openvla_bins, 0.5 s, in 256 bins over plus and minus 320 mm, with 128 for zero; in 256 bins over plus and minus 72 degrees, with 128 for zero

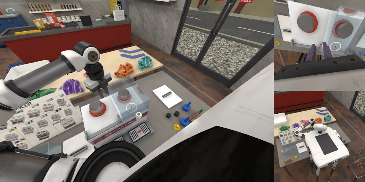R -175 16 490, 0 67 74, 59 -60 54, 24. Base. Camera 742, 0 -67 -74

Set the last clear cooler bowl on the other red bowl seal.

81 156 123 128 106 104 55 128 128 128
